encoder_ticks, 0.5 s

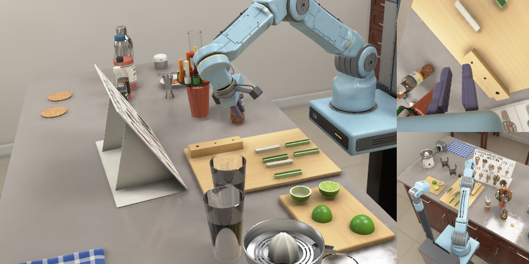R joints -23 47 5 66 -38 113 25, 559 242 141, -40 -16 -90, 49 79 -36, 17. Torso joints 575. Base. Camera 930 1490 714, -18 -89 -43, -97 23 -8
1786,2588,2103,2797,1610,3330,2335,17,575,0,0,2048

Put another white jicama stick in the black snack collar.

1774,2740,2240,2657,1652,3465,2086,17,575,0,0,2048
